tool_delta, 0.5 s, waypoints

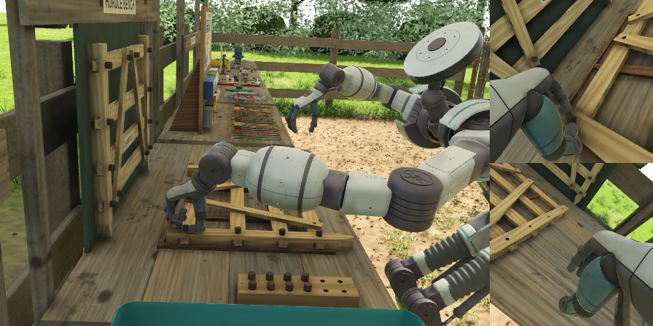R 267 429 1970, 1 100 0, -98 1 -19, 52, tips 21 22 153, 30 94 155, 5 94 155. L -136 550 1171, -3 100 1, 85 3 -53, 13, tips 24 -34 133, 26 -80 136, 9 -54 84. Base. Camera 588, 1 29 96, 100 -5 0

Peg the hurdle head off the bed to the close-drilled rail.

R500500500500500500499t500500500i500500500m500500500 L500500500500500501499t500498500i500499500m500500509 B500500500
